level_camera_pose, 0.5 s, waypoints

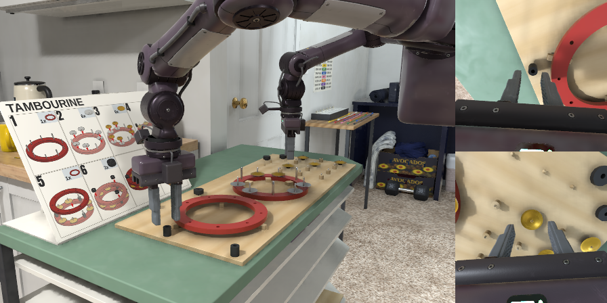R 199 277 1212, 0 100 0, 3 0 100, 51. L -119 282 697, 0 100 0, 83 0 55, 30. Base. Camera 334, 0 22 98, 100 0 0
R550569553500600500503500600051 L470570424500600500583500555030 B500500500

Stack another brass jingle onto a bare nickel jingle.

R549577553500600500503500600051 L470571424
